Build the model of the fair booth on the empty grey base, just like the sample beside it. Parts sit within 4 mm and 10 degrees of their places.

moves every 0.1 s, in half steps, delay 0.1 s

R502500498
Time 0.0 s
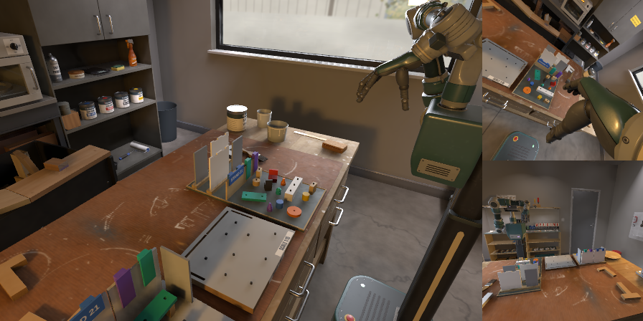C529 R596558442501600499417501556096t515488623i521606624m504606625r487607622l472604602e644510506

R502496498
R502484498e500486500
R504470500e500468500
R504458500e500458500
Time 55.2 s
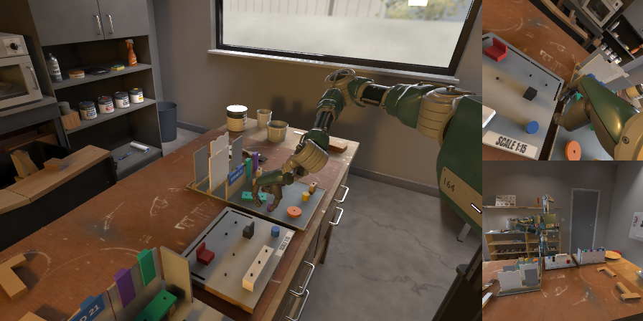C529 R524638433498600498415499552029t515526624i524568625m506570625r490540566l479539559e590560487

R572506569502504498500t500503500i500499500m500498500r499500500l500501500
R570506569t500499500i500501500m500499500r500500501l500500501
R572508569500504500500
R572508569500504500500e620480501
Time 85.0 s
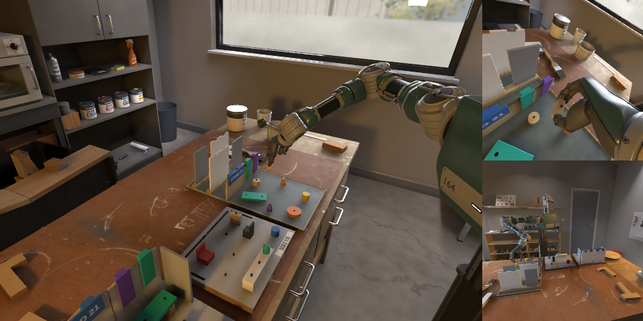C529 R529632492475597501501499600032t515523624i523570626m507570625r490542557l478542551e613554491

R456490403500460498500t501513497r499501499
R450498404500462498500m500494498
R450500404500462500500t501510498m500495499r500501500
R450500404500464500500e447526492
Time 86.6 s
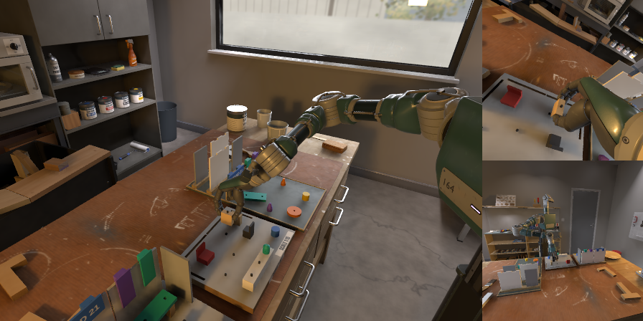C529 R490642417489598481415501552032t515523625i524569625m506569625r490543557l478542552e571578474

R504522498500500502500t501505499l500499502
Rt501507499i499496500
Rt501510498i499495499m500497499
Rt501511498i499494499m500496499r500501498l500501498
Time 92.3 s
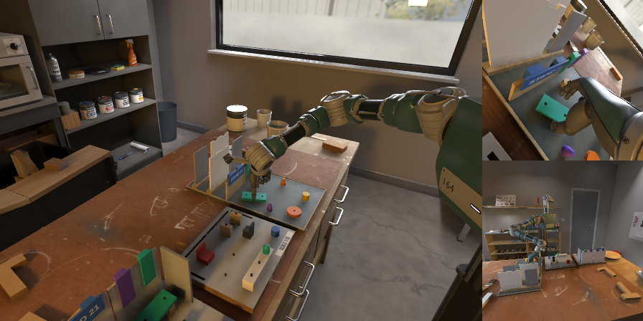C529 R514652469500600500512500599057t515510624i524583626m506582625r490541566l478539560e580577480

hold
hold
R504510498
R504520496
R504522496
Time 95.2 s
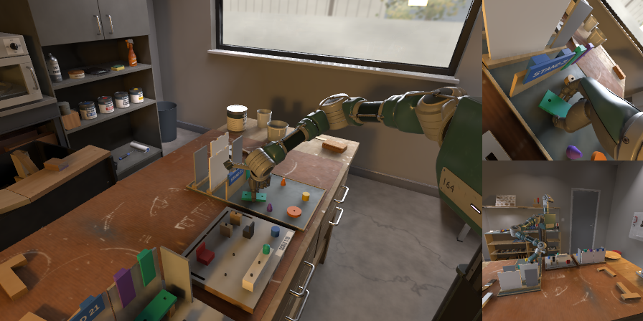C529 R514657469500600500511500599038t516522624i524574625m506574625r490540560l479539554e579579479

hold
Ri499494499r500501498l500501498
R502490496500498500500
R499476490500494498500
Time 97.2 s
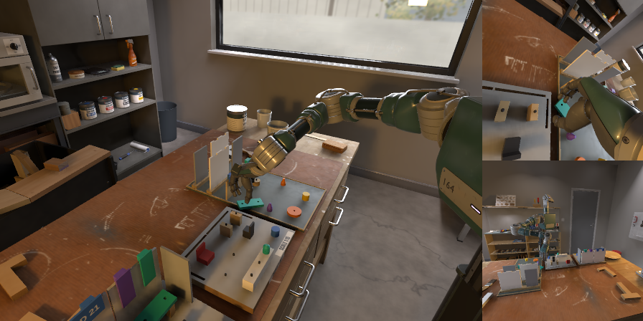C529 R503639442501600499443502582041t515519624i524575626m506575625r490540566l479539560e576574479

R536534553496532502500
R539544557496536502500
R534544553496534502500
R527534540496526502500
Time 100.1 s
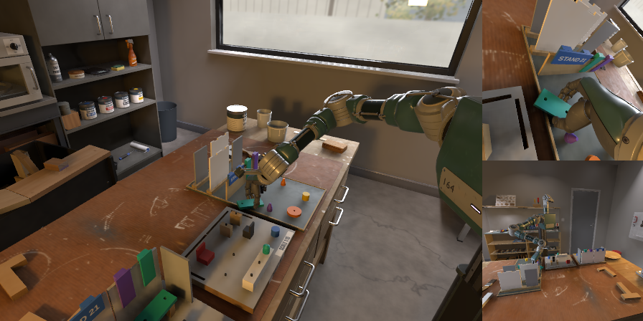C529 R512656458497600494472505596038t515520624i524572625m506573625r490540564l479539558e584577482

Rr500500497l501501497
hold
Rr500500497l500500498
Rt501513498i499493498m499493498l500500498
R502490496t500510499i500494499m499495499r500501497l500500498
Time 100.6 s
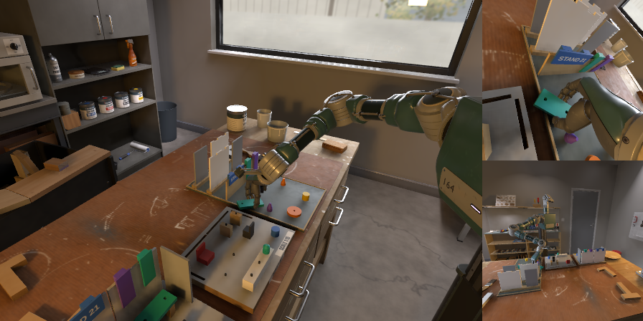C529 R512656458497600494472505596037t515520624i524572626m507572625r490540560l479540555e584577482

R502474496500498500500t500509499i500495499l500501498
R495454484502490500500m500496499r500501498e500480506
R485438467502476500500t501509499i499496499r500501499l500501499e494480502
R474436446504464500500t501507499m500497499r500502499e488486499
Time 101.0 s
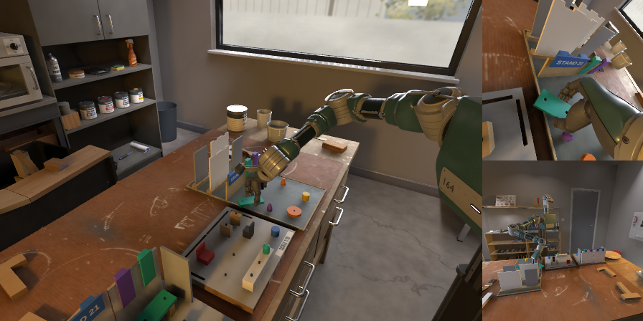C529 R511650456497600495467504594038t515519625i524572626m506572625r490541557l479541552e583574482

R466444430504452502500i500497499r499501500e479490494
R461456417506444502500l500500501e471494488
R459470413506442502500t501510498i500495499m500496499
R459484413506444500500t501513498i499494499m500495499l500501500
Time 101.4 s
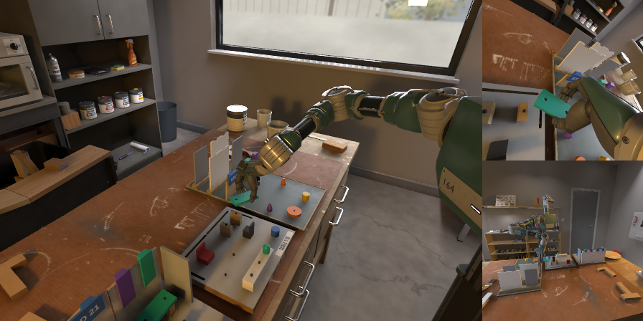C529 R505640443498600497440501580039t515519625i524572625m506572625r490542557l478541552e579573481

R461498417504448500500t501514497i499493499m500494498r500501499
R471510434504460500500t501515497i499492499m500493498l500500499
R485518461502476502500
R495518482500490502500t500513497
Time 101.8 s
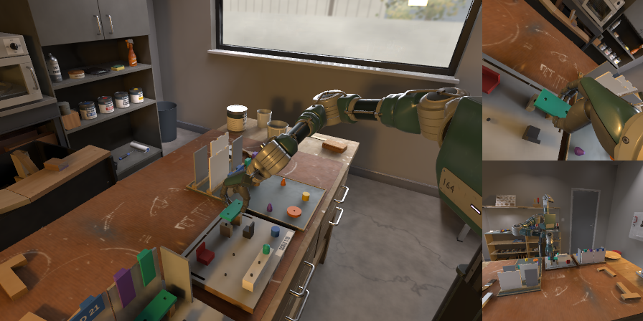C529 R495639426500600501414499550037t515520624i524572626m506572625r490543556l478542552e571576475

Rt500512498i499493499m500494499
Rt501511499i499494499
Rt501510499m500495499
Rt501509499i500495499
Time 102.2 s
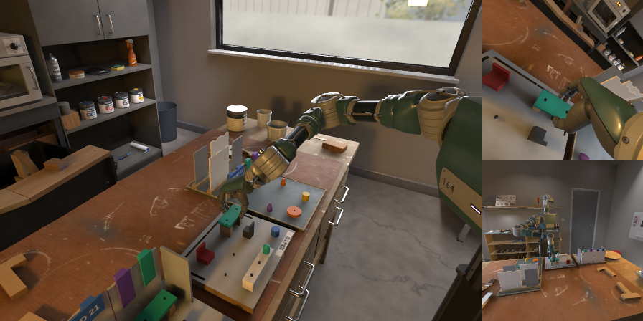C529 R495641425499600500412499548038t514519624i524572626m507572626r490543556l478541551e571577475

Rt501507499i500496499m499497499
Rt501506499i500497499r500499501l501500501
Rt500505499i499498499m500498499r500499502l501499502
Rt500505499r500499503l501499503
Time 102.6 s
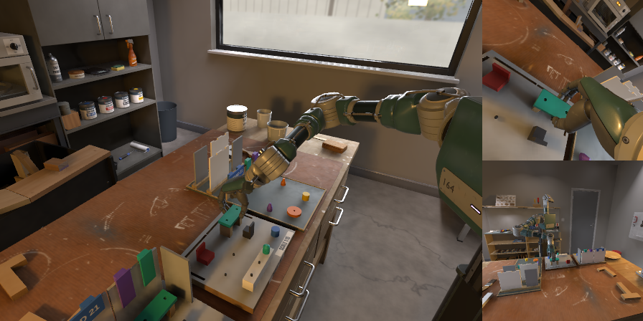C529 R495641425499600500413499548039t515518625i524572625m506572625r490542557l478541552e571577475

R502500498t501510499i499496500m500496499l501500502
R500504500500500498500t501515497i500493499m500494498r500500499l500501500
R498506500498502498500t501516497m500493498r500501498l500501498
R500508498i499492498
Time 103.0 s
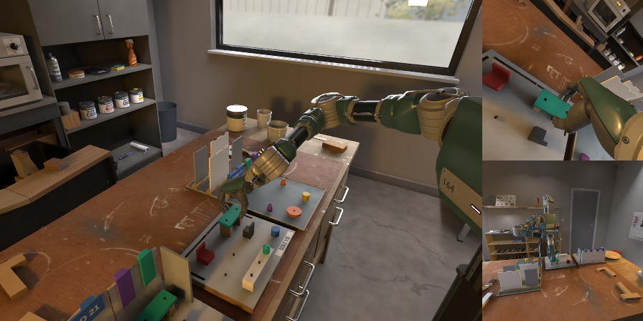C529 R495642425500600500413500549038t515520624i524572626m506572625r490542559l478541554e570577475

R502508498500500500500t501513498r500501498l500500498
R502508498t501512498i499493499
R502506498m499494498
Rt501511498i500494499m499494499
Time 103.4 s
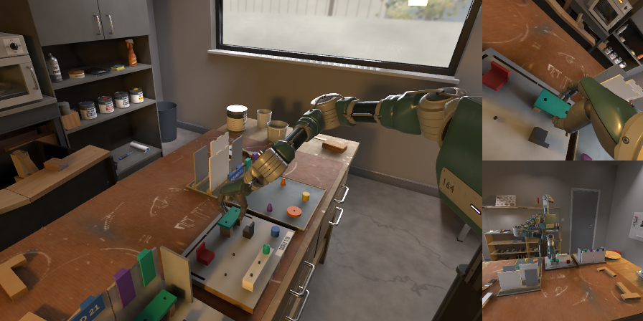C529 R495644425500600500413500549038t515519624i524572625m507572625r490543556l478541551e570578474

Rm499495499
Rt501510499i499495499m500495499
Rt501509499
Rm500496499
Rt501508499i500496499
Rt500504500i500498500m500498500
Rt500501500i500499500m500499500
Rt500499500i500501500m500501500
Rt500498500i500502500m500502500
Rt500498500i500502500m500502500
R502498498t500497500i500503500m500503500
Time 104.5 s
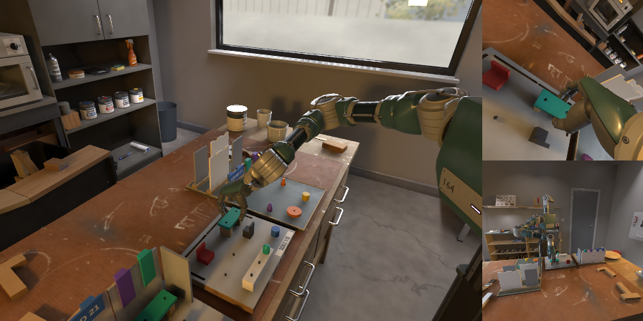C529 R495644425500600500413500549041t515517625i524573626m506573626r490543556l478541551e570578474

Rt500495500i500507500m500507500r500498503l500500501
Rt500496500r500497504l501498505
Rt500498500r500498507l500499504
Rl500499502
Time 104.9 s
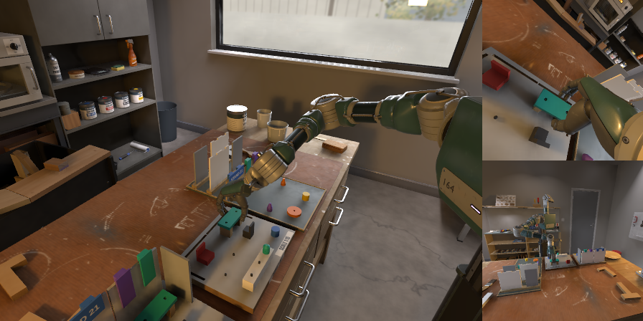C529 R495644425500600500413500549053t515512625i524580626m506580626r490540560l478540554e570578474

Rr500500504l500500502
hold
Rr500500502
Rl501500502
R502496498
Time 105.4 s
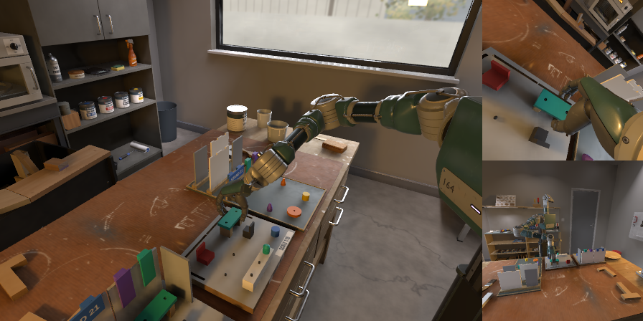C529 R495644425500600500413500549054t515512625i524581626m506581626r490540565l478540557e570578474

Rr500500501
R502492498l500500501
R502486498
R502482498
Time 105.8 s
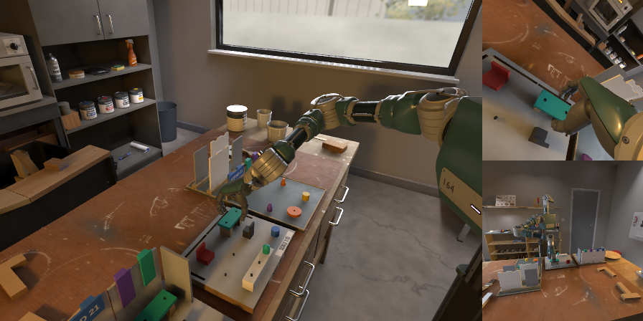C529 R495643425500600499413500549054t515512625i524581626m506581626r490540566l478540559e570577474

R504482500l501499501
R502486500
R502492498
hold
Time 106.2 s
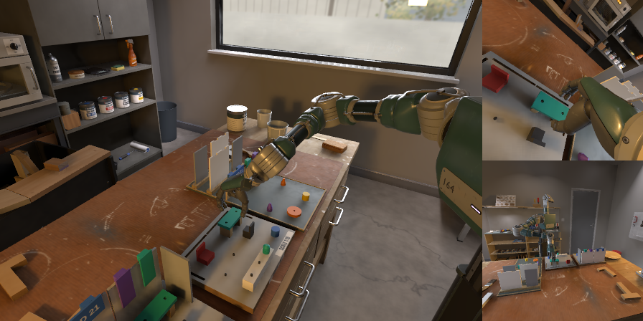C529 R495640425500600500413500549054t515512625i524581626m506581626r490540566l479539560e571576475

hold
hold
R509490509500508500500t500505500i500495500m500494500
R516480525500516500500e511484511
R530480550500530500500i500495500e524480520
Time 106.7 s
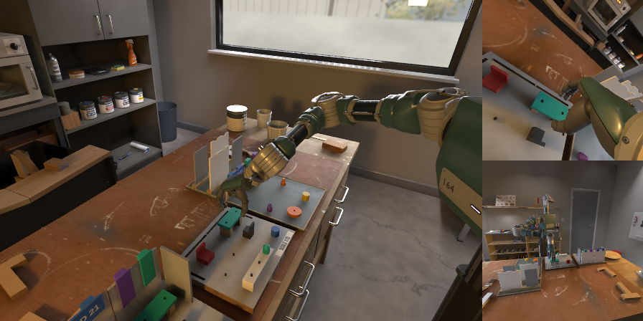C529 R495639426500600499414500551052t515513625i524580626m506580626r490540566l479539560e571576475

R542486573500544500500t500503499m500498499e534484523
R549492586500552500500t501507499i499496499m500496499r500500498l500501499e540486525
R549496590500556500500t500501500i500499500m500499500r500500499l500501500
R551500590502556500500m500501500
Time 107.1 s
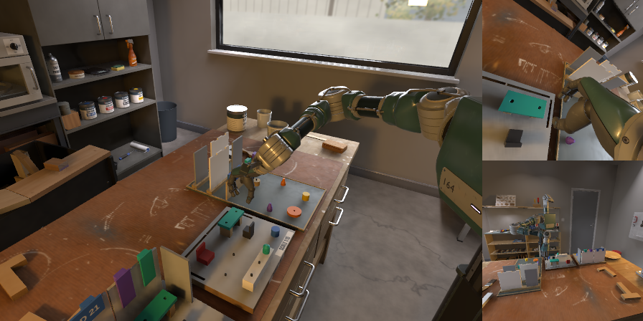C529 R504636443499600499436500577038t515520624i523573625m506573625r490540566l479539559e580571481

R549502592502556500500i500502500r500500501l500500501
R546506595500558498500i500501500
R540510595500560498500
R528520596500560500500
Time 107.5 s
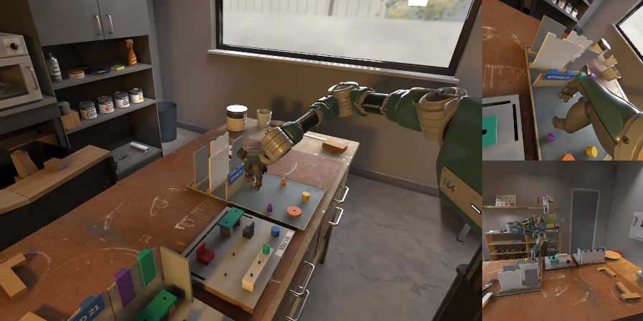C529 R514637463500600499474501597041t515519624i524575625m506575625r490540566l479539560e588569485

R517530595502558500500
R509536590502554498500e490508495
R500536578500548500500e481508491
R497528558500536500500
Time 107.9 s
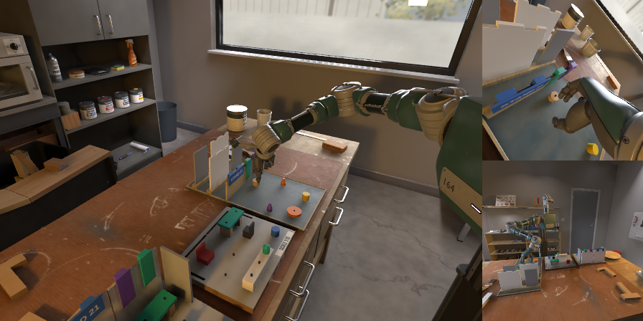C529 R517644484500600500516500599042t515519625i524575626m506575625r490540566l479539560e587571484

R499518536502524500500
R501508516502512500500
hold
hold
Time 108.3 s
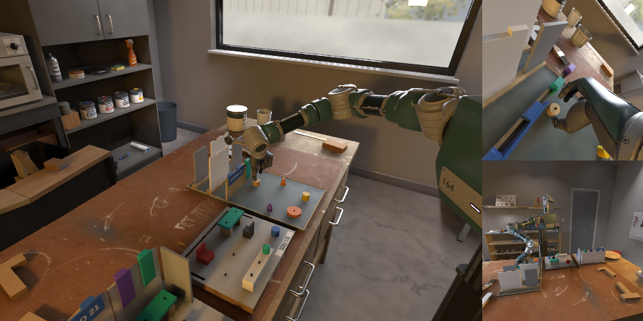C529 R516648491500600500531500595042t515519625i524575626m506575625r490540566l479539560e585572483

hold
hold
R502514498
R502530498
R502536498
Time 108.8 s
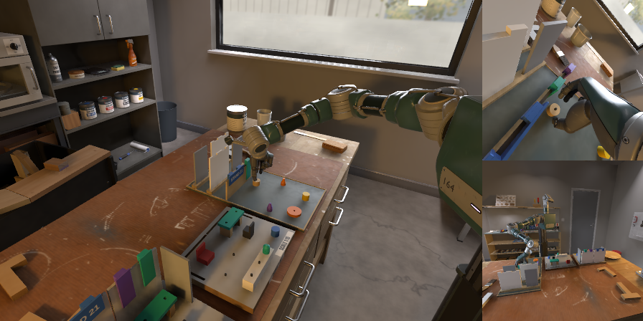C529 R517649491500600500531500595042t515519625i524575626m506575625r490540566l479539560e585572483

R502530498500500502500
R502516498
hold
hold
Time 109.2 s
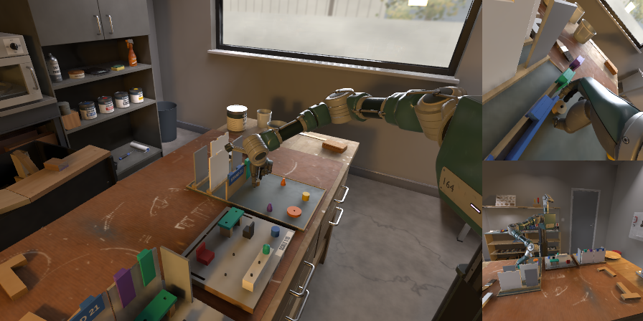C529 R516656491500600500531500595042t515519625i524575626m506575625r490540566l479539560e584575482

Rt500503500i500497500m500498500
Rt500506500i500495500m500492500
Ri500495500m500490500
Rt500505500i500494500m500495500
Rt500504500i500494500m500497500
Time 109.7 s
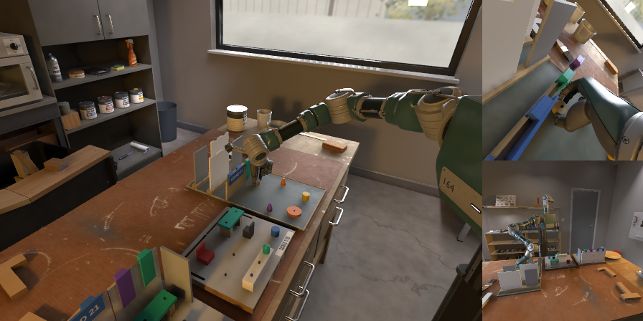C529 R517656491500600500531500595031t515523625i524571626m506568625r490540566l479539560e584575482

Rt500502500i500498500m500500501
Rt500505499i500498499m500496499r500500499l500500499
Rt501511497i499496498m500494498r500500497l500500497
Rt501514496i499494498m500493497l501500497
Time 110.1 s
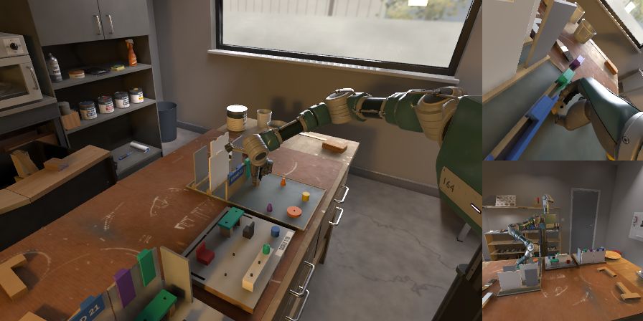C529 R517656491500600500531500595025t515526624i524567625m506565625r490540566l479539559e584575482

Rr500500497
Ri499493499m500493498r500500497l501501498
Rl500500498
Rr500500497l500500498
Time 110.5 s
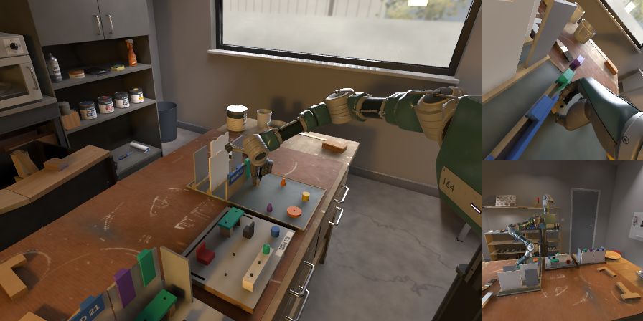C529 R517656491500600500531500595023t515528624i524566625m507565625r490540562l479540556e584575482

R502496498r500500497l500500498
R501484490500498500500
R498468478500492500500r500501497l500501498
R492458448500482500500
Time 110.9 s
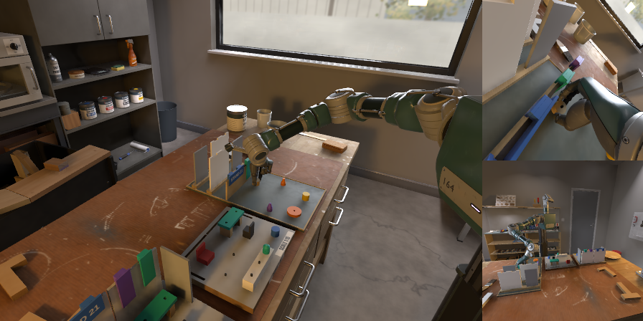C529 R516654490500600500530500595023t515528624i524566625m507565625r490540559l479540554e584574483

R486456423500472500500
R482458403500466500500r500501499l500501498
R482462399502464500500e477496492
R482462397502462500500
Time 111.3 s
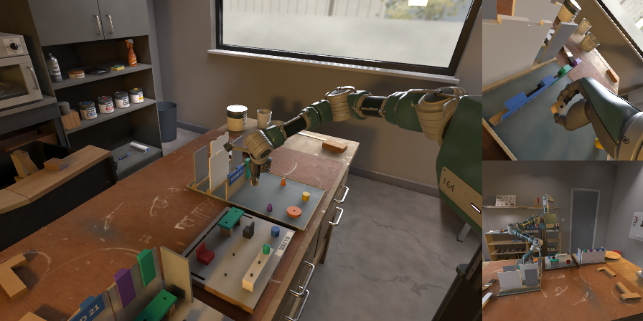C529 R513645473500600500509500600023t515528624i524566625m507565625r490541557l478541551e582573482

R482464397500462500500r499501499
R482468395498462500500
R480472395500462500500
R480476393500462500500
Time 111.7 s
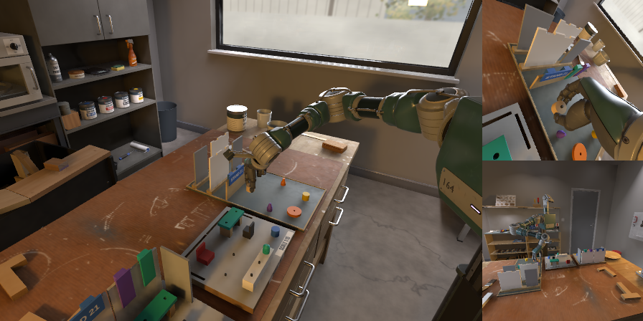C529 R509638451500600500481500598023t515528624i524566625m507565625r490542556l478542551e574575478

R480482393500462500500e453506468
R482488393500462498500e451506464
R482492393500462500500e451510458
R481498391500464500500e453512458
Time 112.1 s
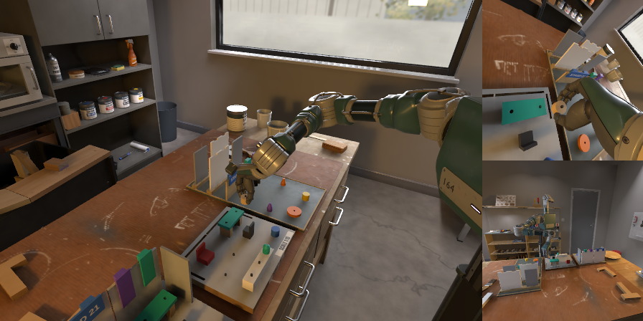C529 R504634429500600501454500589023t515528624i524566625m507565625r490542556l478542551e564577470

R479500391500464500500e452512452
R480510393500464500500e456514451
R482522399498464500500
R488544419498472500500
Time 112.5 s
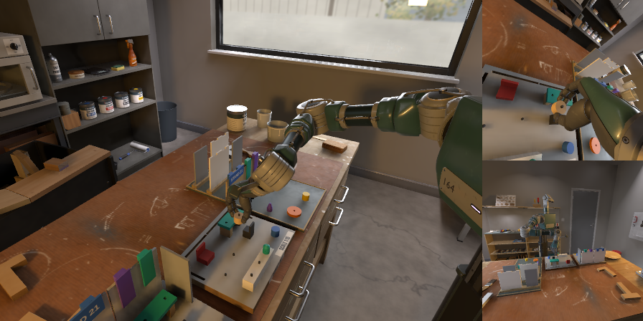C529 R499636406500600501432500573023t515528624i524566625m507565625r490542556l478542551e554580458

R493562442500480500500
R498560470500488500500
R499544488
R502522498
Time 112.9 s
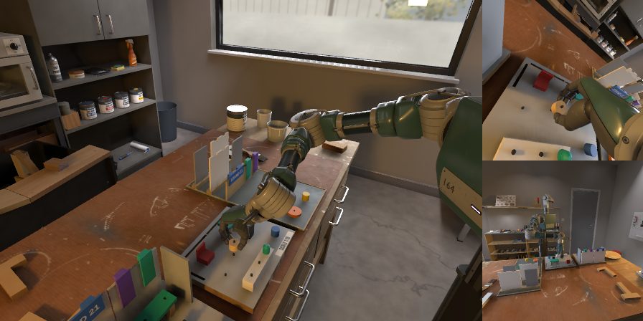C529 R497648395501600501423500563023t515528624i524566625m507565625r490542556l478542551e552586453

hold
hold
R502498498
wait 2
R502500498502500502500
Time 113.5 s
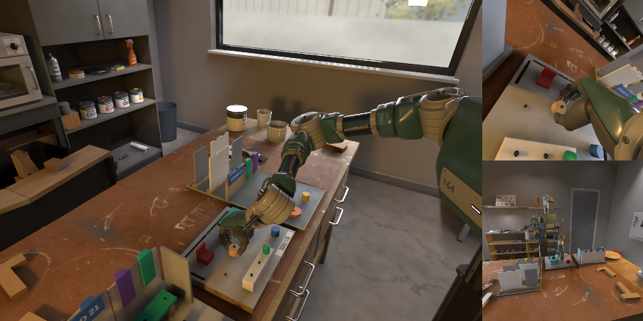C529 R497649395501600500423500564023t515528624i524566625m507565625r490542556l478542551e552586453

R500504498502500504500
R500508498502500504500e496498496
R502510500502500502500
R502508500
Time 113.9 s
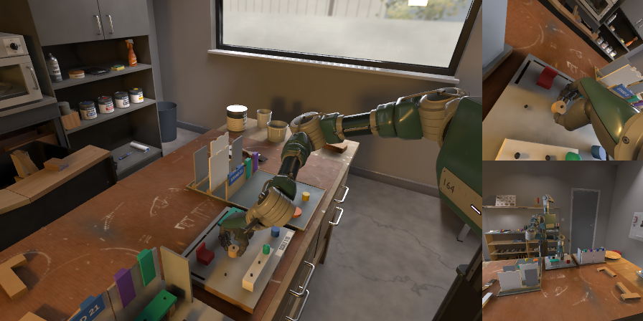C529 R497651396499600502423498563023t515528624i524566625m507565625r490542556l478542551e552586452

R504510498
R502508498
hold
hold
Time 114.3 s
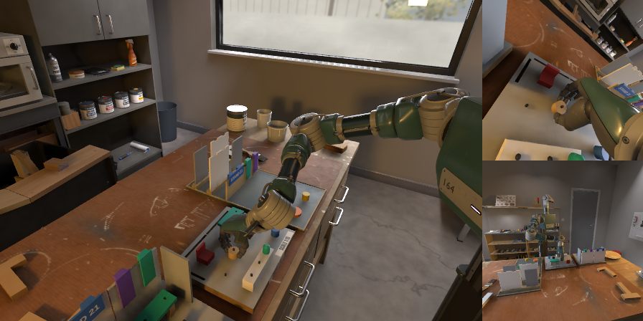C529 R497653396499600502423498563023t515527624i523565625m507564625r490542556l478542551e552587452

hold
Rt500506499i500497499m500496499
R502498498t500501500i500500501m500500501
Rt500499500i500501500m500501500
Rt500499500i500502500m500502500
Rt500498499i500502499m500502499
Rt500498500i500503500m500503500
Rt500494500i500506500m500507500r500500503l500499503
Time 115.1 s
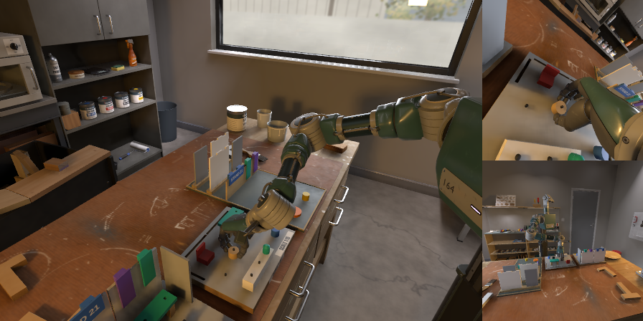C529 R497652396499600502423498564028t515525624i524568625m507567625r490542556l478542551e552587452

Rt500496501r500499503
Rr500498507l501498506
Rt500499500l500499504
Rr500500504l500500503
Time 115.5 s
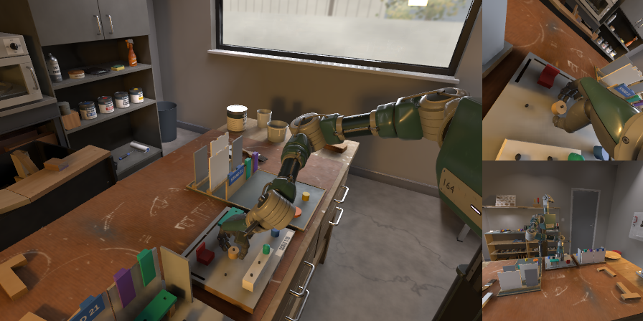C529 R497652396499600502423498563038t515520625i524573625m507574626r490540561l478540555e552587452

Rr500500502l500500502
Rr500500502
Rr500500502
R502498498l501500501
R502496498
R502488498
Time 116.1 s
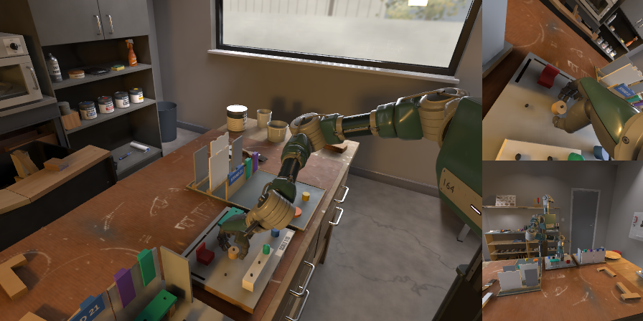C529 R497652396499600502423498564039t515520624i524574625m507574626r490540565l478540559e552587452

R502478500l500499501
R502472500
R502470498
R502476498
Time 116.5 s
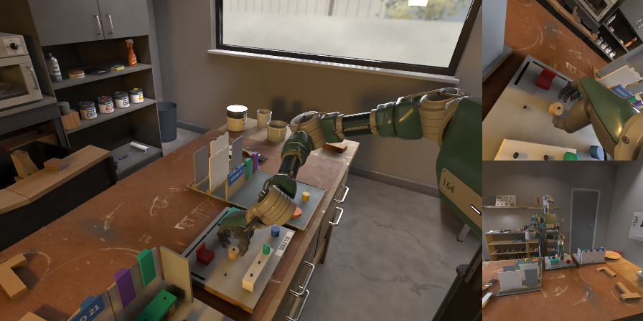C529 R497648396499600502423498563039t515520624i524574625m507574626r490540566l478539560e551585453

R502488498
hold
hold
R506484504t500501500i500499500m500499500
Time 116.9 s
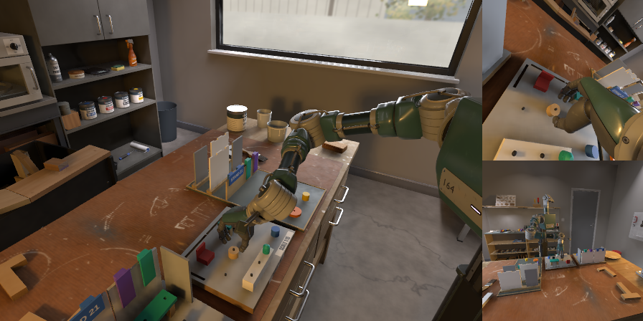C529 R497646396499600502423498563039t515520624i524574625m507574626r490540566l478539560e551585453

R511468515t501505500i500497500m500497499l501500499
R524464544t500502500m500497500l501500500e524472544
R536470571t500502500m500498500
R545480587t500507499i499496499m500495499r500500498l500501499
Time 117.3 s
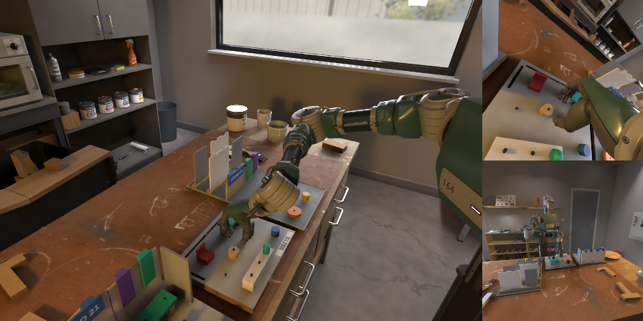C529 R500640402499600502423498563033t515523624i524571625m507571625r490540566l479539559e557580462

R549492592t500501500i500499500m500499500r500500501l500501500
R549498592500500498500t500506499i500496499m500497499r500500499l500500499
R547500593t500497500i500501500m500502500r500500501l500500501e586466568
R548500595e591458563
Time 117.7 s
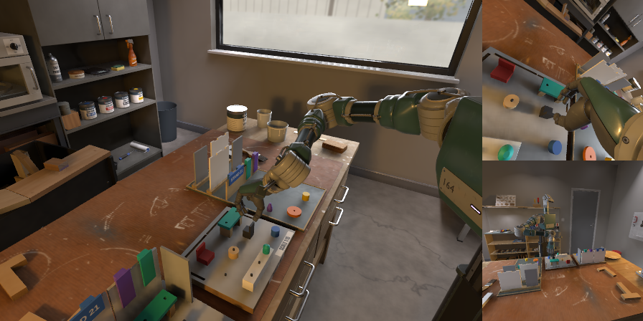C529 R510638423499600502423498563026t515527624i524568625m507568625r490540565l479539559e574574478

R550502594498500500500t500496501i500502501
R550504594
R550506594
R548510595
